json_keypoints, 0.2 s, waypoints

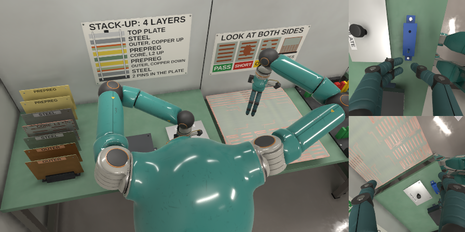R 393 -345 271, 1 1 -100, -91 42 -1, 126, tips 0 -75 146, 12 74 147, -12 74 147. L 290 -23 87, 7 -1 -100, -99 -9 -7, 15, tips 0 17 145, 12 -16 147, -12 -15 146. Base. Camera -394 135 1115, 65 -11 -75, -13 -99 3
{"right": {"points": [391.9, -345.4, 391.4, 459.3, -375.3, 271.8, 326.6, -314.2, 271.0], "thumb": [0.0, -74.9, 145.6], "index": [11.5, 73.7, 146.7], "middle": [-11.5, 73.7, 146.7]}, "left": {"points": [280.9, -21.3, 206.7, 272.3, -24.3, 85.7, 307.2, -21.3, 88.3], "thumb": [0.0, 16.6, 145.4], "index": [11.5, -16.0, 146.9], "middle": [-11.5, -15.3, 146.4]}, "base": [0.0, 0.0, 0.000]}

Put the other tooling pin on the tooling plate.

{"right": {"points": [392.2, -345.0, 391.2, 459.6, -374.8, 271.6, 326.9, -313.7, 270.9], "index": [11.5, 73.6, 146.8], "middle": [-11.5, 73.6, 146.8]}, "left": {"points": [283.0, -37.4, 200.7, 273.7, -40.9, 79.8, 308.8, -37.9, 82.2], "thumb": [0.0, 16.7, 145.4], "index": [11.5, -15.7, 146.9], "middle": [-11.5, -15.6, 146.5]}, "base": [0.0, 0.1, 0.000]}
